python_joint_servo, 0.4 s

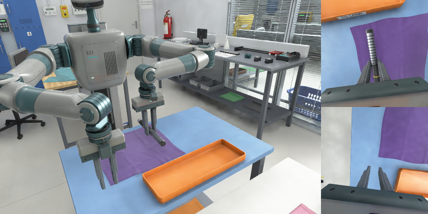R joints 88 26 -90 70 -92 88 -136, 737 -183 62, 0 0 -100, -1 100 0, 30. L joints 87 26 -91 111 -94 89 -94, 536 65 62, 0 0 -100, 1 -100 0, 24. Torso joints 638. Base. Camera 1284 -268 562, -80 42 -43, 48 88 -5
right.servo_j([1.530, 0.447, -1.575, 1.227, -1.603, 1.536, -2.373])
right.gripper.move(0.030)
left.servo_j([1.514, 0.451, -1.581, 1.936, -1.635, 1.557, -1.645])
left.gripper.move(0.024)
torso.move(0.638)
base.move(0.000, 0.000, 0.000)

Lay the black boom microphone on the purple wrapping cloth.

right.servo_j([1.530, 0.448, -1.575, 1.228, -1.603, 1.536, -2.372])
left.servo_j([1.498, 0.149, -1.579, 1.701, -1.653, 1.555, -1.580])
left.gripper.move(0.000)
